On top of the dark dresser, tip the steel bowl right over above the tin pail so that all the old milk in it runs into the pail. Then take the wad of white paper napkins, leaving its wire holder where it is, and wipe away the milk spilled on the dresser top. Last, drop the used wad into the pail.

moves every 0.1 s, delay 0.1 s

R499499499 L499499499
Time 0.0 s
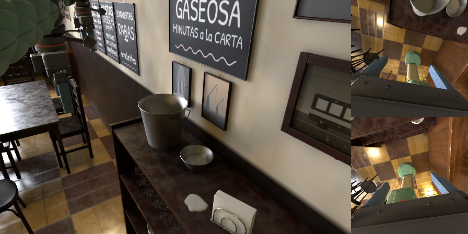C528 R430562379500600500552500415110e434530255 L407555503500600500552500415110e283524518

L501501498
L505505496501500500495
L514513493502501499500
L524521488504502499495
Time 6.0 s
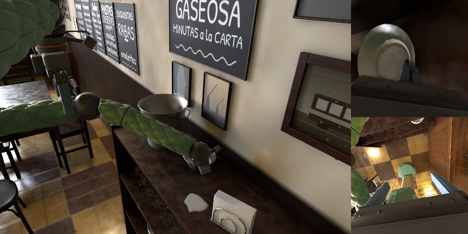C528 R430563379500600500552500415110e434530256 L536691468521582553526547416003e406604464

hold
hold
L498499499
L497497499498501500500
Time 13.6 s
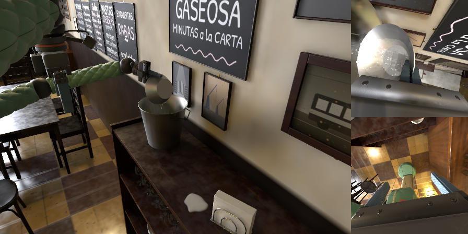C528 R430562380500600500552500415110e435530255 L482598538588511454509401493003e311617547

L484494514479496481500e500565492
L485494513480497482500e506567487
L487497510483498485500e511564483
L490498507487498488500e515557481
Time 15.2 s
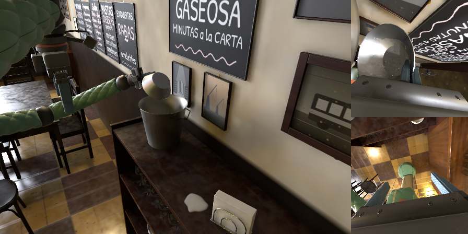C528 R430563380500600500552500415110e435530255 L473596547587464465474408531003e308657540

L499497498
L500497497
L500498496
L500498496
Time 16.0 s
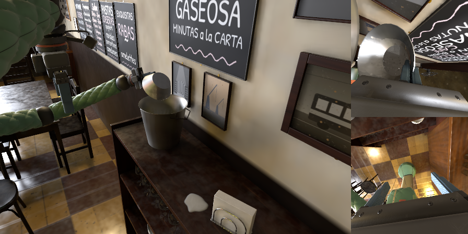C528 R430563380500600500552500415110e435530255 L474596546587464465474408531003e308657540

hold
hold
hold
hold
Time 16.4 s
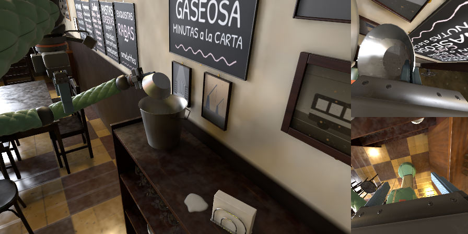C528 R430563380500600500552500415110e435530255 L474596546587464465474408531003e308657540

hold
hold
hold
hold
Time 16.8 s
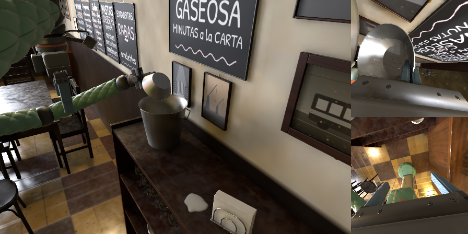C528 R430563380500600500552500415110e435530255 L474596546587464465474408531003e308657540

hold
hold
hold
hold
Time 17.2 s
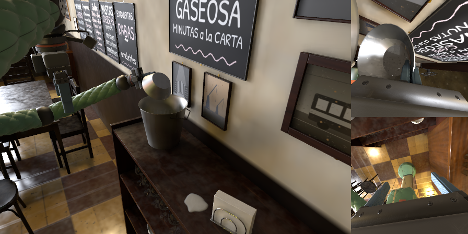C528 R430563380500600500552500415110e435530255 L474596546587464465474408531003e308657540

hold
hold
hold
hold
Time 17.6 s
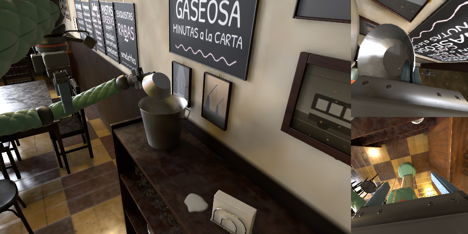C528 R430563380500600500552500415110e435530255 L474596546587464465474408531003e308657540

hold
hold
hold
hold
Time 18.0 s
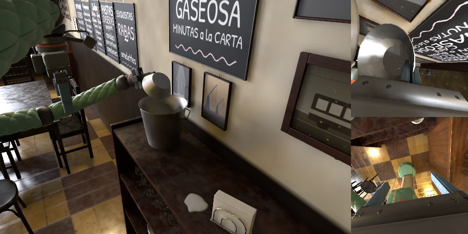C528 R430563380500600500552500415110e435530255 L474596546587464465474408531003e308657540

hold
hold
hold
hold
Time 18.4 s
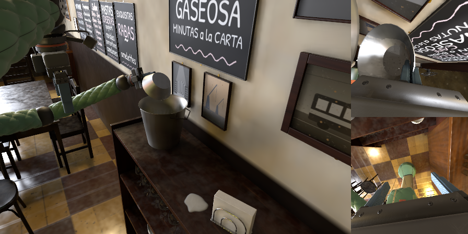C528 R430563380500600500552500415110e435530255 L474596546587464465474408531003e308657540

hold
hold
hold
hold
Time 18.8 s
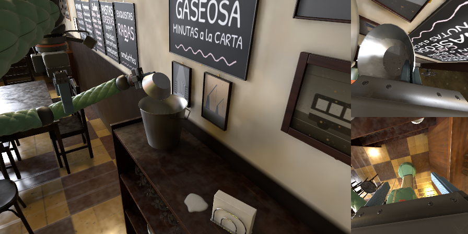C528 R430563380500600500552500415110e435530255 L474596546587464465474408531003e308657540

hold
hold
hold
hold
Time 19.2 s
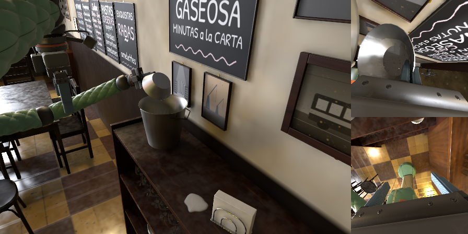C528 R430563380500600500552500415110e435530255 L474596546587464465474408531003e308657540

hold
hold
hold
hold
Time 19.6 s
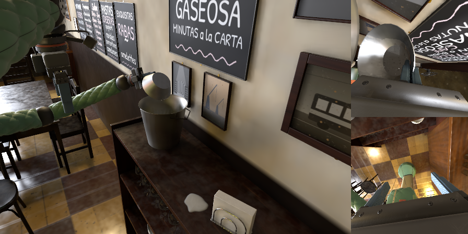C528 R430563380500600500552500415110e435530255 L474596546587464465474408531003e308657540

hold
hold
hold
hold
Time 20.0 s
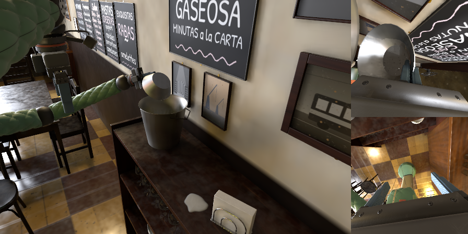C528 R430563380500600500552500415110e435530255 L474596546587464465474408531003e308657540

hold
hold
hold
hold
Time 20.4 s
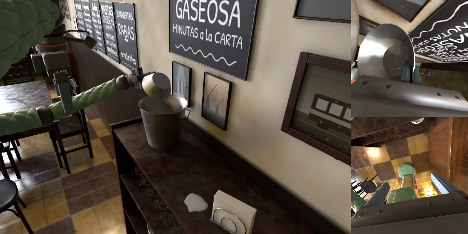C528 R430563380500600500552500415110e435530255 L474596546587464465474408531003e308657540

hold
hold
hold
hold
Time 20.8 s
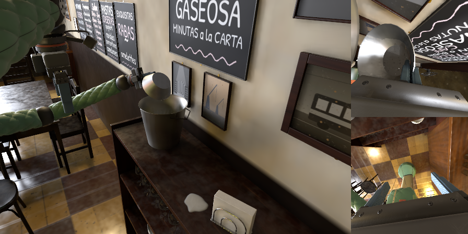C528 R430563380500600500552500415110e435530255 L474596546587464465474408531003e308657540

hold
hold
hold
hold
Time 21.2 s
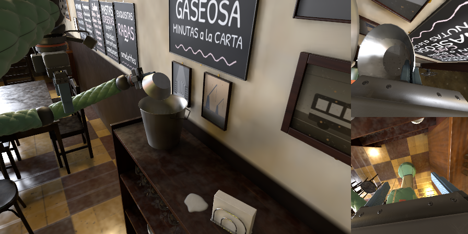C528 R430563380500600500552500415110e435530255 L474596546587464465474408531003e308657540

hold
hold
hold
hold
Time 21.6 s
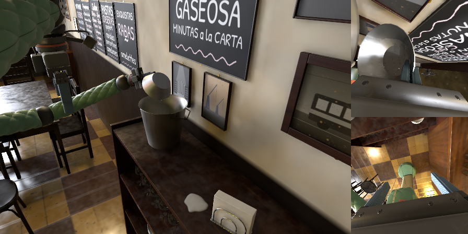C528 R430563380500600500552500415110e435530255 L474596546587464465474408531003e308657540

hold
hold
hold
hold
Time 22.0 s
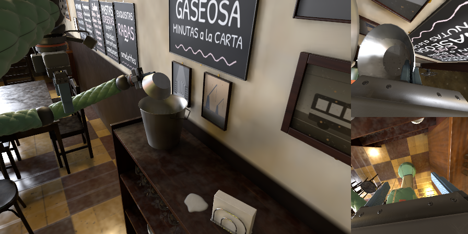C528 R430563380500600500552500415110e435530255 L474596546587464465474408531003e308657540

hold
hold
hold
hold
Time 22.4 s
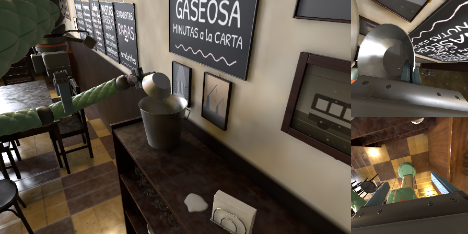C528 R430563380500600500552500415110e435530255 L474596546587464465474408531003e308657540

hold
hold
hold
hold
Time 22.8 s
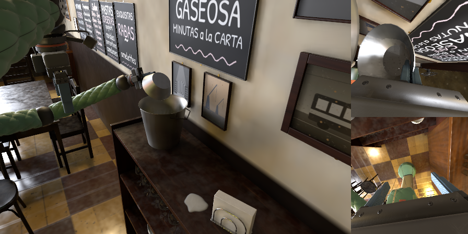C528 R430563380500600500552500415110e435530255 L474596546587464465474408531003e308657540

hold
hold
hold
hold
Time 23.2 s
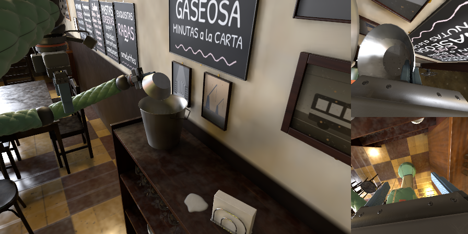C528 R430563380500600500552500415110e435530255 L474596546587464465474408531003e308657540

hold
hold
hold
hold
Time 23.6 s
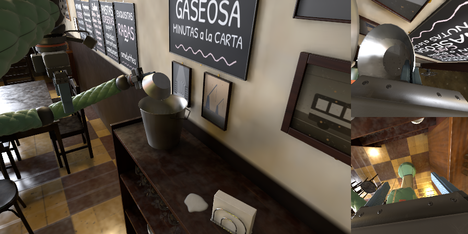C528 R430563380500600500552500415110e435530255 L474596546587464465474408531003e308657540

hold
hold
hold
hold
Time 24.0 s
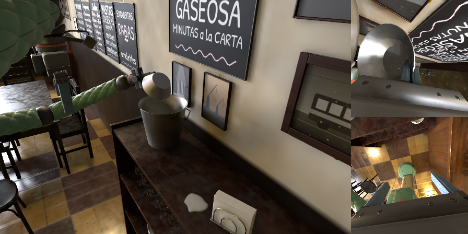C528 R430563380500600500552500415110e435530255 L474596546587464465474408531003e308657540

hold
hold
hold
hold
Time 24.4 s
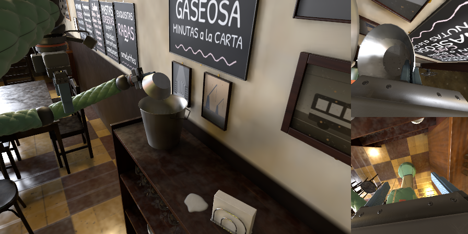C528 R430563380500600500552500415110e435530255 L474596546587464465474408531003e308657540

hold
hold
hold
hold
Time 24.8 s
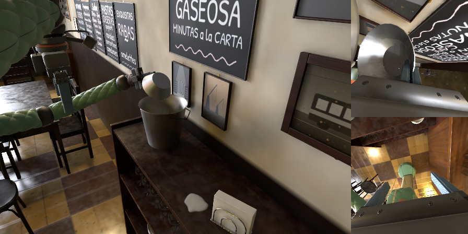C528 R430563380500600500552500415110e435530255 L474596546587464465474408531003e308657540

hold
hold
hold
hold
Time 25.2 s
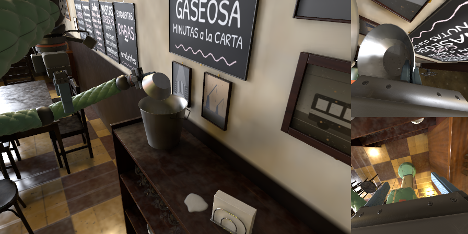C528 R430563380500600500552500415110e435530255 L474596546587464465474408531003e308657540

hold
hold
hold
hold
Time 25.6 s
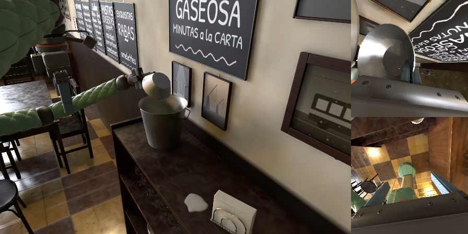C528 R430563380500600500552500415110e435530255 L474596546587464465474408531003e308657540

hold
hold
hold
hold
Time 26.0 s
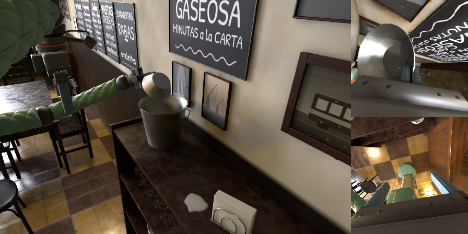C528 R430563380500600500552500415110e435530255 L474596546587464465474408531003e308657540

hold
hold
hold
hold
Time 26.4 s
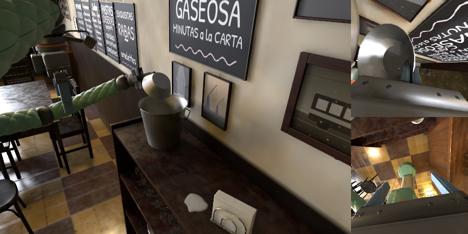C528 R430563380500600500552500415110e435530255 L474596546587464465474408531003e308657540

hold
hold
hold
hold
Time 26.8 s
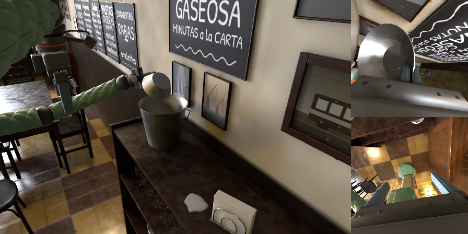C528 R430563380500600500552500415110e435530255 L474596546587464465474408531003e308657540

hold
hold
hold
hold
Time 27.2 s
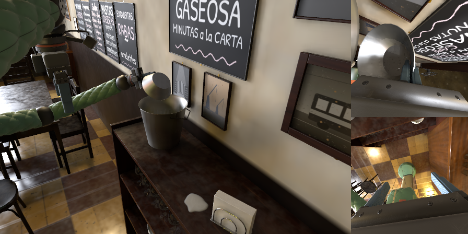C528 R430563380500600500552500415110e435530255 L474596546587464465474408531003e308657540

hold
L503495495503501502500
L507492490506502505500e514481503
L514486482511503509500e519468505
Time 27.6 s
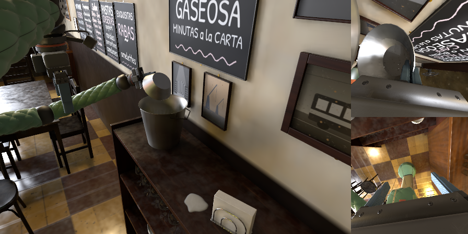C528 R430563380500600500552500415110e435530255 L475595545587467464476407528003e309656540

L520483475516504514500e525457505
L524481470521505518500e532449503
L524485468525505521500e539448499
R499499497 L524490467526504522500e540443496
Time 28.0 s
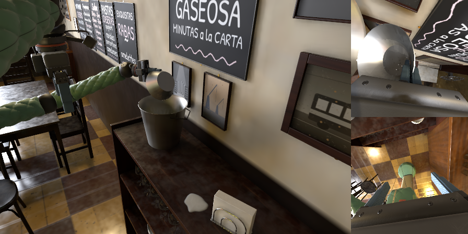C528 R430563380500600500552500415110e435530255 L483590535588496453498400505003e315639543

L522495468527504522500e541441492
Re504498506 L520501468527504521500e541442488
L520506467527504521500
L520510466527504520500
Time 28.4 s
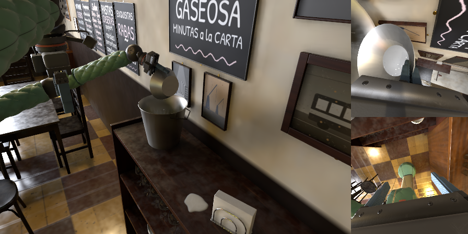C528 R430563380500600500552500415110e435529255 L493590523580541455528410466003e328614542

L519511464528504520500
L518517465528504519500
L519520463528504519500
L521523461527503518500
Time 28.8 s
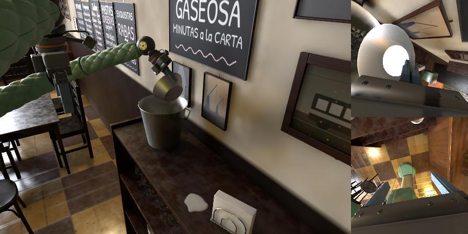C528 R430563380500600500552500415110e434530255 L502597509561576475546441434003e344595533

L524525458527504517500
L526526457526504516500
L528528455526504515500
L526531457524505513500e558489439
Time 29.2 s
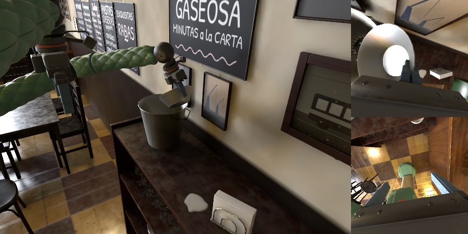C528 R430563379500600500552500415110e434530255 L513608492539592506552483416003e365582516

L523536459522506512500
L519543463520506511500
L516547467518506509500
L514553472517506508500
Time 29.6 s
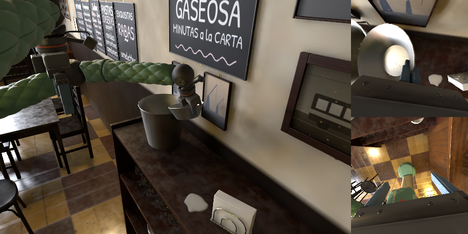C528 R430563379500600500552500415110e434530255 L523624476525592532545518413003e383578495

L513556476515506506500
L511558485511506504500
L509561491509507504500
L506563498507506503500
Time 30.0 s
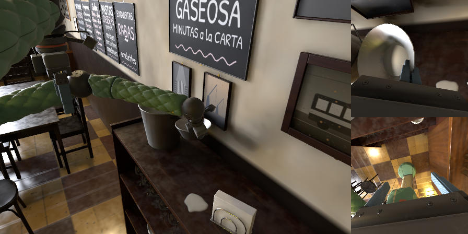C528 R430563379500600500552500415110e434529256 L529648467521586547535538414003e395586482

L505562499505506502500
L504557502504504501500
L504555502503503500500
L503546501
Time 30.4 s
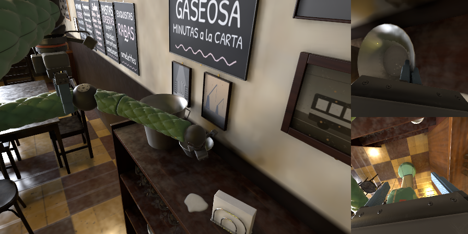C528 R430563379500600500552500415110e434529256 L532674467522583551528545415003e399600477

L501538502
L499524501
L498517500
L498507501
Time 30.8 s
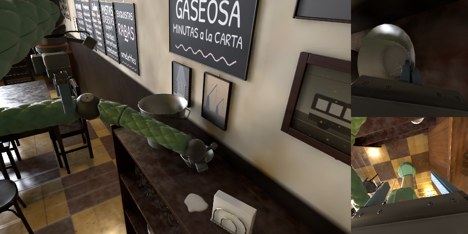C528 R430563379500600500552500415110e434529255 L533689468523583552527545415003e401609475

L498504501
L498500501501500501500
hold
hold
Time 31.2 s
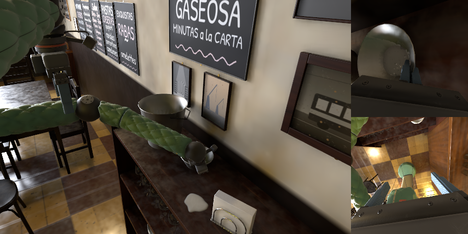C528 R430563379500600500552500415110e434529255 L533691468522582552527546416003e402611474

hold
hold
hold
L497498500500500500528
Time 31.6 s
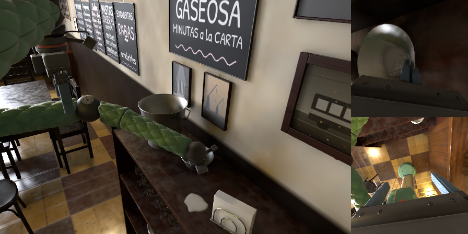C528 R430563379500600500552500415110e434529256 L533691468522582552527546416003e402611474

hold
L498498500
hold
L498497499
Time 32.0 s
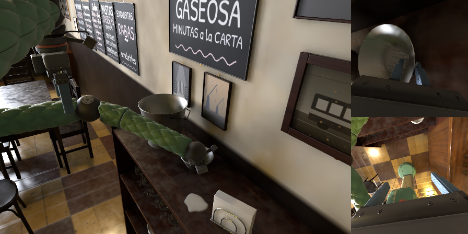C528 R430563379500600500552500415110e434529256 L533691468522582552527546416031e402611474

L496493497
L495487494500500500507
L493479489499499499500
L492472483498497499513
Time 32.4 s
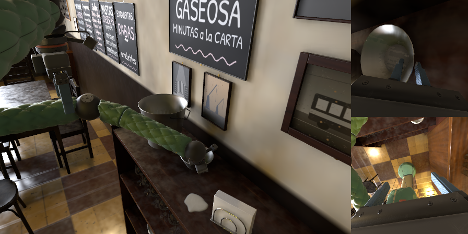C528 R430563379500600500552500415110e434529256 L532688466522582552527546416035e402610474

L493464477495492499500
L495461474492487498504
L499460473488480497500
L501460473485475496504
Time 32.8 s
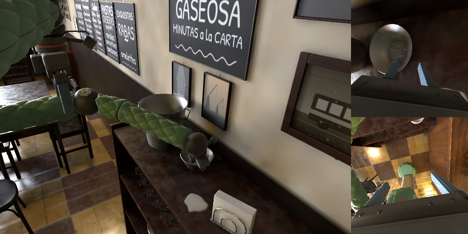C528 R430563379500600500552500415110e434529255 L531674457517586548540539417048e402603473

L503461472484472496500
L503462472484472496503
L503467471483472496500
L504473472483472495503
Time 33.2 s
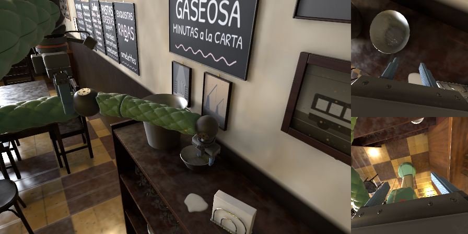C528 R430563379500600500552500415110e434529256 L533659445506595532572518433055e405599464

L505480469483471495500
L505488468483471495500
L506494466483470495500
L507498467483470495504
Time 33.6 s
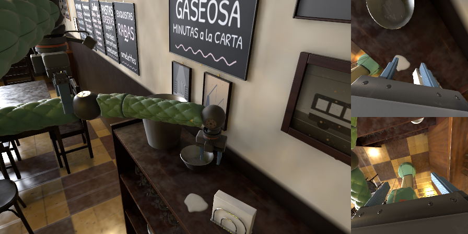C528 R430563379500600500552500415110e434529256 L536652431505599509594499466058e408600457

L507499468483472495500
L507498468483472495500
L507497468483471495500
L508498468483471495505
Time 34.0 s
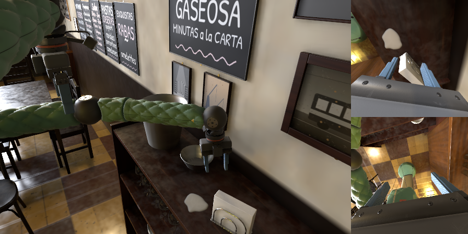C528 R430563379500600500552500415110e434529256 L540652418512599489599489509062e409603455

L509497468483471495500
L509496468483471495500
L509496469483472495500
L509497471483473495503
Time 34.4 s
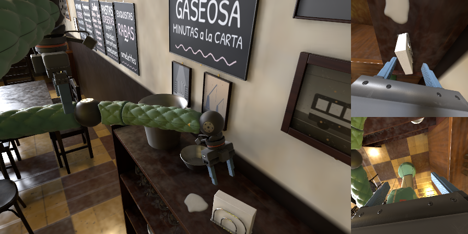C528 R430563379500600500552500415110e434529256 L545652404526593473586490551067e408608458

L508496474485476496500
L505496481489481497500
L502497488493488498500
L500498494495493498500
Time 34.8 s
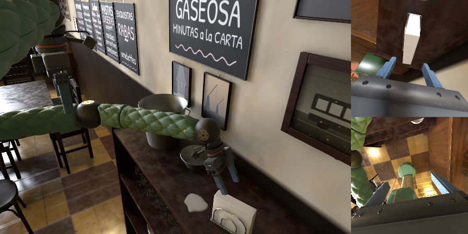C528 R430563379500600500552500415110e434529256 L549651394540585467565499576070e408611460

hold
L498497500
L498497500500500500500
hold
